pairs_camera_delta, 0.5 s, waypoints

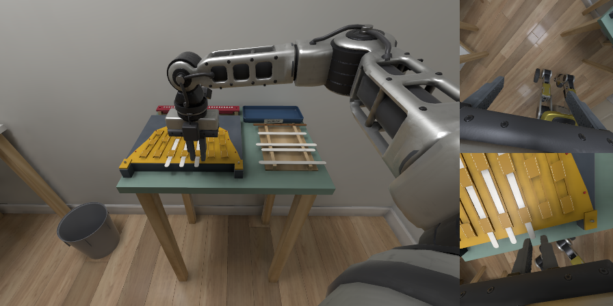R -82 6 517, 0 77 64, 100 2 -3, 16. L -382 56 82, 0 75 66, 85 -34 39, 110. Base. Head -31 41. Camera 417, 0 -75 -66

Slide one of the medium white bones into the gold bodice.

R: position x=+61 y=-8 z=+6 rotation rx=+0.6 ry=+24.7 rz=+21.1 grip=+2 | L: position x=+0 y=+0 z=+0 | base forward=+0 left=+0 turn_left=+0.0
